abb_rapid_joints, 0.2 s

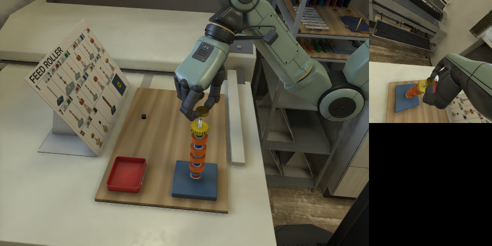R joints 13 19 116 32 -110 -40, 578 0 252, 0 -1 -100, 71 71 -1, 13, tips 22 34 129, 24 77 130, 8 54 76, -14 51 67. Torso joints 830. Base. Camera 660 532 663, -7 -77 -64, -100 6 3
MoveAbsJ [13.2,18.6,115.9,32.5,-109.6,-40.1], vmax, fine, tool0;
g_MoveTo 12.5;
Set_thumb [22.5,33.6,128.9];
Set_index [23.6,76.9,130.4];
Set_middle [8.3,53.6,75.9];
Set_ring [-14.3,51.3,67.0];
Set_torso [829.6];
Set_base [0.0,0.0,0.0];

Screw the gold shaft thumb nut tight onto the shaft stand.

MoveAbsJ [13.1,17.6,115.1,32.6,-107.8,-40.7], vmax, fine, tool0;
g_MoveTo 0.0;
Set_thumb [22.5,37.6,126.9];
Set_index [24.6,70.9,127.4];
Set_middle [8.3,53.8,76.4];
Set_ring [-14.3,51.3,66.9];
